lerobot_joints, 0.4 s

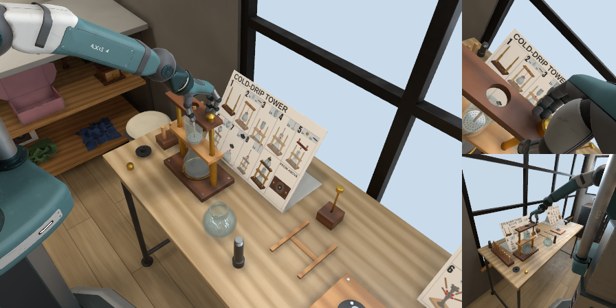R joints -73 27 100 16 0, 223 586 314, 0 0 -100, 30 96 0, 42, tips 15 19 125, 21 73 125, 5 79 126. Torso joints 677. Base. Camera 780 -75 993, -41 59 -70, 82 57 0
{"j1.pos": -73.0, "j2.pos": 27.0, "j3.pos": 100.1, "j4.pos": 15.7, "j5.pos": 0.2, "grip.pos": 44, "thumb_x.pos": 14.8, "thumb_y.pos": 19.3, "thumb_z.pos": 124.6, "index_x.pos": 20.9, "index_y.pos": 73.4, "index_z.pos": 125.1, "middle_x.pos": 4.5, "middle_y.pos": 78.8, "middle_z.pos": 126.1, "t1.pos": 677.4, "forward.pos": 0.0, "left.pos": 0.0, "turn_left.pos": 0.0}

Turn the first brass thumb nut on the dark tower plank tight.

{"j1.pos": -71.5, "j2.pos": 26.8, "j3.pos": 100.5, "j4.pos": 15.6, "j5.pos": 0.2, "grip.pos": 40, "thumb_x.pos": 14.8, "thumb_y.pos": 19.3, "thumb_z.pos": 124.6, "index_x.pos": 20.9, "index_y.pos": 73.0, "index_z.pos": 125.3, "middle_x.pos": 3.8, "middle_y.pos": 70.4, "middle_z.pos": 124.1, "t1.pos": 677.4, "forward.pos": 0.0, "left.pos": 0.0, "turn_left.pos": 0.0}
